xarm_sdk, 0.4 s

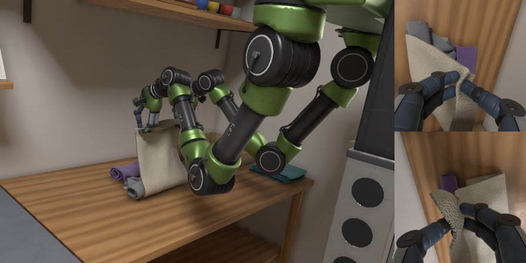R 641 -94 228, 30 0 -95, -95 6 -30, 0, tips 0 -6 142, 12 7 144, -12 8 145. L 643 88 226, 30 0 -95, 95 5 30, 0, tips 0 8 142, 12 -9 145, -12 -10 145. Base. Camera -284 892 533, 62 -75 -23, -74 -66 13
right.set_servo_cartesian([641.3, -93.9, 227.5, -162.6, 0.8, -93.2])
right.set_gripper_position(0)
right.move_thumb(0.0, -6.5, 142.1)
right.move_index(11.5, 7.1, 144.2)
right.move_middle(-11.5, 7.9, 144.8)
left.set_servo_cartesian([642.8, 88.1, 225.6, 162.6, 1.0, 92.6])
left.set_gripper_position(3)
left.move_thumb(0.0, 7.9, 142.1)
left.move_index(11.5, -9.0, 144.8)
left.move_middle(-11.5, -10.1, 144.8)
base.move(0.0, 0.0, 0.0)

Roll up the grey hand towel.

right.set_servo_cartesian([676.9, -92.3, 241.6, -159.7, 1.0, -93.1])
right.move_thumb(0.0, 11.5, 132.0)
right.move_index(11.5, -7.1, 137.3)
right.move_middle(-11.5, -7.1, 137.6)
left.set_servo_cartesian([680.9, 88.7, 241.2, 159.7, 1.1, 92.3])
left.set_gripper_position(0)
left.move_thumb(0.0, -9.7, 132.4)
left.move_index(11.5, 7.1, 137.1)
left.move_middle(-11.5, 5.9, 137.3)
base.move(0.0, -0.1, 0.0)
